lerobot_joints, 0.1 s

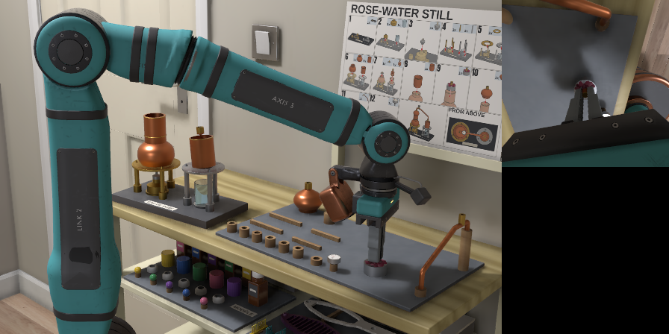R joints 34 -5 117 0 68 -149, 496 -289 47, 0 0 -100, -91 -42 0, 10. Camera -443 -1133 598, 58 76 -29, 80 -61 0
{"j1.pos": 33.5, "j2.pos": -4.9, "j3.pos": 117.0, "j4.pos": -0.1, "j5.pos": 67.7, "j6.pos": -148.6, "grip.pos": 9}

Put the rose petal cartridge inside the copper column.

{"j1.pos": 33.5, "j2.pos": -5.0, "j3.pos": 116.8, "j4.pos": -0.2, "j5.pos": 67.9, "j6.pos": -148.6, "grip.pos": 0}
